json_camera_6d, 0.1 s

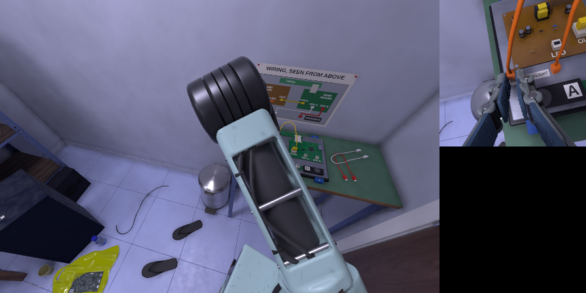R 121 7 859, 17 -2 99, 97 19 -16, 11. Base. Camera 739, 0 -63 -78
{"arm": {"position": [0.121, 0.007, 0.859], "rotation": [0.189, -0.981, -0.048, 0.968, 0.194, -0.159], "gripper": 0.011}, "base": [0.000, 0.000, 0.000]}

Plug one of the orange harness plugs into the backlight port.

{"arm": {"position": [0.121, 0.011, 0.862], "rotation": [0.189, -0.981, -0.048, 0.968, 0.195, -0.158], "gripper": 0.000}, "base": [0.000, 0.000, 0.000]}
